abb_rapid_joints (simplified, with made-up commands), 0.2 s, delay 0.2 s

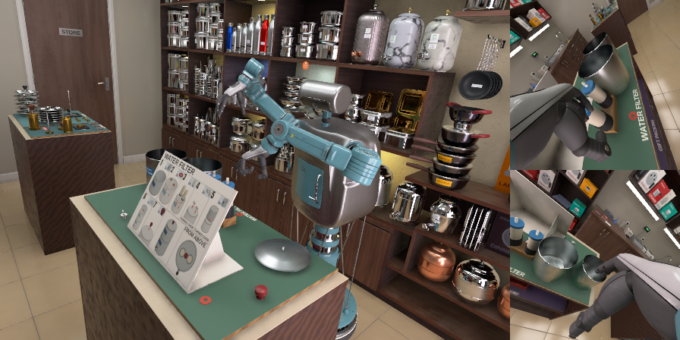R joints 150 54 -89 109 100 -98 56, 442 -239 366, 0 0 -100, 100 0 0, 96, tips 15 -12 123, 21 106 124, 4 106 125. L joints 117 48 -86 113 90 -67 26, 505 127 194, 0 0 -100, -74 67 0, 27, tips 16 -17 108, 16 -75 108, 6 -44 74. Torso joints 232. Base. Camera 1017 1136 632, -43 -84 -34, -90 44 7
T_ROB_R: MoveAbsJ [149.6,53.8,-88.7,109.3,100.0,-97.7,56.2], v10, fine, tool0;
T_ROB_R: g_MoveTo 96.0;
T_ROB_R: Set_thumb [15.0,-12.0,123.1];
T_ROB_R: Set_index [21.2,105.6,124.3];
T_ROB_R: Set_middle [4.0,106.3,125.3];
T_ROB_L: MoveAbsJ [116.9,48.1,-86.0,112.6,90.3,-66.7,25.8], v10, fine, tool0;
T_ROB_L: g_MoveTo 27.4;
T_ROB_L: Set_thumb [15.8,-16.9,107.5];
T_ROB_L: Set_index [16.3,-75.1,107.9];
T_ROB_L: Set_middle [6.2,-43.6,74.2];
Set_torso [232.4];
Set_base [0.0,0.0,0.0];

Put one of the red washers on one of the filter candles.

T_ROB_R: MoveAbsJ [149.6,53.9,-88.7,109.3,100.0,-97.6,56.2], v10, fine, tool0;
T_ROB_L: MoveAbsJ [104.7,40.2,-90.1,106.8,88.9,-54.7,7.2], v300, fine, tool0;
T_ROB_L: g_MoveTo 23.0;
T_ROB_L: Set_thumb [16.2,-18.2,106.4];
T_ROB_L: Set_index [16.3,-74.9,107.0];
T_ROB_L: Set_middle [6.0,-43.6,74.7];
